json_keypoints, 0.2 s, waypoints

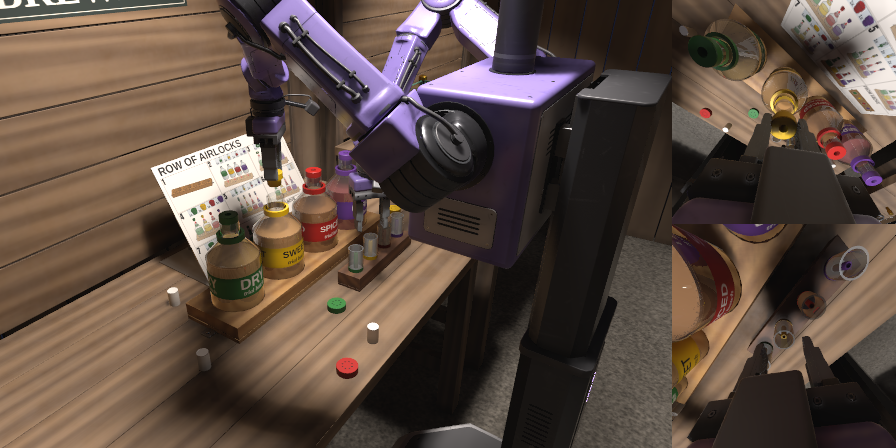R 353 -94 128, 0 0 -100, -63 -78 0, 51. L 500 67 279, 0 0 -100, 51 -86 0, 35. Base. Camera -190 795 671, 52 -72 -46, -81 -58 -1
{"right": {"points": [353.8, -93.4, 247.8, 375.8, -65.9, 127.7, 331.0, -121.1, 127.9]}, "left": {"points": [500.7, 67.4, 399.0, 514.6, 43.7, 278.9, 486.2, 91.2, 279.0]}, "base": [0.0, 0.0, 0.000]}

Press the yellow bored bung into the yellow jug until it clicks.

{"right": {"points": [353.6, -93.4, 248.0, 375.6, -65.8, 127.9, 330.8, -121.0, 128.1]}, "left": {"points": [501.1, 67.4, 396.1, 512.8, 47.8, 276.1, 489.5, 86.8, 276.1]}}
